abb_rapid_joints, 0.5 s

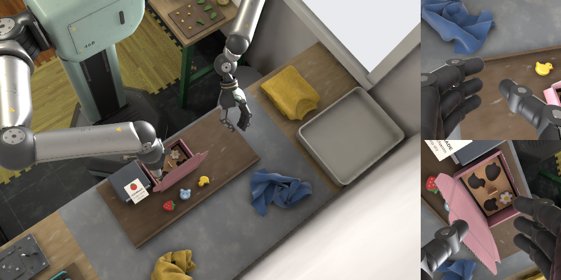R joints 108 25 -110 103 -67 19 12, 511 -65 261, -10 15 -98, -91 38 15, 47, tips 0 -33 145, 23 31 146, 0 32 146, -23 32 147. L joints 108 68 -140 130 -14 -39 -162, 560 253 213, 70 -19 -69, -26 -97 0, 16, tips 0 18 145, 23 -16 147, 0 -16 146, -23 -17 147. Torso joints 817. Base. Camera 837 -249 1484, -21 29 -93, 60 79 11
T_ROB_R: MoveAbsJ [107.6,25.5,-110.0,103.4,-66.9,19.1,12.1], vmax, fine, tool0;
T_ROB_R: g_MoveTo 46.9;
T_ROB_R: Set_thumb [0.0,-33.0,145.0];
T_ROB_R: Set_index [23.0,31.1,146.1];
T_ROB_R: Set_middle [0.0,31.6,146.4];
T_ROB_R: Set_ring [-23.0,31.5,146.6];
T_ROB_L: MoveAbsJ [108.4,68.2,-139.7,129.9,-13.9,-39.0,-162.4], vmax, fine, tool0;
T_ROB_L: g_MoveTo 16.0;
T_ROB_L: Set_thumb [0.0,17.7,145.2];
T_ROB_L: Set_index [23.0,-15.8,146.5];
T_ROB_L: Set_middle [0.0,-16.1,146.4];
T_ROB_L: Set_ring [-23.0,-16.5,146.9];
Set_torso [816.7];
Set_base [0.0,0.0,0.0];

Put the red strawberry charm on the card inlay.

T_ROB_R: MoveAbsJ [114.5,16.5,-124.0,88.6,-61.9,26.4,-53.7], vmax, fine, tool0;
T_ROB_R: g_MoveTo 47.4;
T_ROB_R: Set_thumb [0.0,-33.3,144.9];
T_ROB_R: Set_index [23.0,31.2,146.0];
T_ROB_R: Set_middle [0.0,31.3,146.4];
T_ROB_R: Set_ring [-23.0,31.4,146.5];
T_ROB_L: MoveAbsJ [108.4,68.2,-139.7,129.9,-14.0,-39.0,-162.4], vmax, fine, tool0;
T_ROB_L: g_MoveTo 16.3;
T_ROB_L: Set_thumb [0.0,17.8,145.1];
T_ROB_L: Set_index [23.0,-15.9,146.5];
T_ROB_L: Set_middle [0.0,-15.9,146.3];
T_ROB_L: Set_ring [-23.0,-17.2,146.1];
